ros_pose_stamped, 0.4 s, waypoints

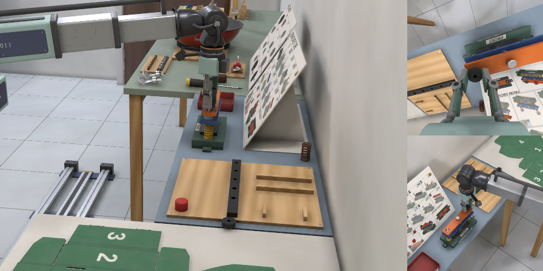R 739 193 938, 0 0 -100, 27 96 0, 29. Camera 813 -1337 1487, -5 92 -39, 100 7 4
pose: {position: {x: 0.7388, y: 0.1931, z: 0.9380}, orientation: {x: -0.138, y: -0.990, z: -0.002, w: 0.001}}
gripper: {position: 0.0287}

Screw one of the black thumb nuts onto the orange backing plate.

pose: {position: {x: 0.7388, y: 0.1930, z: 0.9342}, orientation: {x: -0.187, y: -0.982, z: -0.002, w: 0.001}}
gripper: {position: 0.0187}
